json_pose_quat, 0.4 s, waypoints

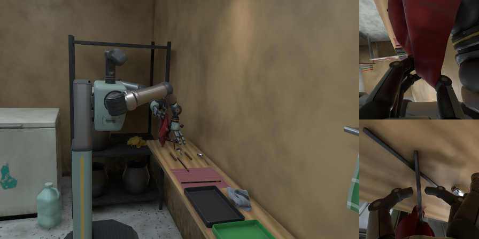R 500 129 28, -12 -7 -99, 54 -84 0, 22, tips 0 -21 129, 23 102 129, 0 18 130, -23 100 131. L 427 93 230, 34 -83 -45, 94 26 23, 0, tips 0 4 144, 23 3 145, 0 -11 150, -23 1 145. Base. Camera -91 -1903 691, 29 93 -23, 96 -29 6
{"right": {"position": [0.500, 0.129, 0.028], "rotation": [0.018, 0.957, 0.281, -0.070], "gripper": 0.022, "thumb": [0.000, -0.021, 0.129], "index": [0.023, 0.102, 0.129], "middle": [0.000, 0.018, 0.130], "ring": [-0.023, 0.100, 0.131]}, "left": {"position": [0.427, 0.093, 0.230], "rotation": [0.473, 0.561, 0.639, -0.232], "gripper": 0.000, "thumb": [0.000, 0.004, 0.144], "index": [0.023, 0.003, 0.145], "middle": [0.000, -0.011, 0.150], "ring": [-0.023, 0.001, 0.145]}, "base": [0.000, 0.000, 0.000]}

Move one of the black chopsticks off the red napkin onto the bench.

{"right": {"rotation": [0.018, 0.958, 0.275, -0.073], "gripper": 0.012, "thumb": [0.000, -0.016, 0.129], "index": [0.023, 0.103, 0.129], "middle": [0.000, 0.014, 0.131], "ring": [-0.023, 0.103, 0.129]}, "left": {"position": [0.428, 0.094, 0.230], "rotation": [0.472, 0.564, 0.636, -0.232], "thumb": [0.000, -0.004, 0.140], "index": [0.023, 0.003, 0.144], "middle": [0.000, 0.003, 0.144]}}
